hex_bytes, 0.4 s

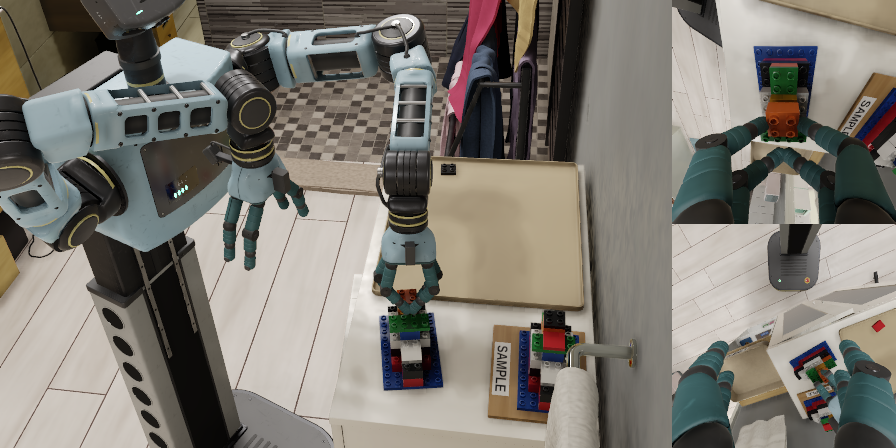R -166 777 918, 0 100 0, 55 0 83, 112, tips 19 -66 131, 19 66 131, -19 66 131, -19 -66 131. L 38 944 918, -3 97 -25, 100 3 -1, 24, tips 19 19 130, 19 -22 130, -19 -4 128, -19 5 128. Base. Camera 1062, -5 64 76, 100 8 0

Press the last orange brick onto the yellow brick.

8008008008008008000008008008008008008008008008008008008007FE804810800800800EA0800800800800800800800800800800800800800800800
